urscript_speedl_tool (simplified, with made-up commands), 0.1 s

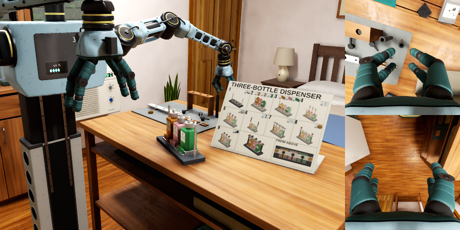R -139 166 629, 0 100 0, 74 0 67, 112, tips 19 -66 131, 19 66 131, -19 66 131, -19 -66 131. L 267 373 1577, 9 98 15, 84 0 -54, 28, tips 18 22 131, 19 -22 131, -19 -23 131, -19 22 131. Base. Camera 548, 0 31 95, 100 -1 0

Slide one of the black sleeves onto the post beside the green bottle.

right: speedl(in_tool([0.004, -0.004, -0.002, 0.00, 0.00, 0.00]), a=5)
right: rq_move(0)
right: set_thumb([0.000, 0.000, 0.000])
right: set_index([0.000, 0.000, 0.000])
right: set_middle([0.000, 0.000, 0.000])
right: set_ring([0.000, 0.000, 0.000])
left: speedl(in_tool([-0.001, -0.002, 0.028, 0.00, 0.00, 0.00]), a=5)
left: rq_move(191)
left: set_thumb([0.000, 0.000, 0.000])
left: set_index([0.000, 0.000, 0.000])
left: set_middle([0.000, 0.000, 0.000])
left: set_ring([0.000, 0.000, 0.000])
set_base([0.000, 0.000, 0.00])
